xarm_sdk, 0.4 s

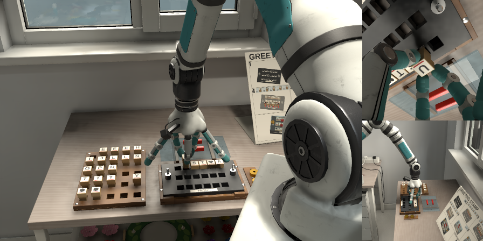R 409 -369 802, 0 0 -100, 46 -89 0, 23, tips 0 -19 147, 106 -35 135, 12 15 147, -12 16 147, -104 -34 137. Base. Camera 99 367 1350, 35 -80 -48, -92 -40 -1
arm.set_servo_cartesian([409.4, -368.8, 801.9, -179.9, 0.0, 27.5])
arm.set_gripper_position(124)
arm.move_thumb(0.0, -18.7, 146.6)
arm.move_index(105.8, -34.6, 135.1)
arm.move_middle(11.8, 15.5, 146.8)
arm.move_ring(-11.9, 16.5, 146.8)
arm.move_little(-104.4, -34.1, 136.5)
base.move(0.0, 0.0, 0.0)

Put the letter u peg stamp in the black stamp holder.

arm.set_servo_cartesian([409.8, -367.7, 788.2, -179.8, 0.1, 27.6])
arm.set_gripper_position(44)
arm.move_thumb(0.0, -16.0, 145.3)
arm.move_index(106.3, -34.4, 134.4)
arm.move_middle(10.3, 13.7, 145.8)
arm.move_ring(-11.5, 15.2, 146.1)
arm.move_little(-108.4, -35.4, 132.2)
base.move(0.1, 0.0, 0.0)
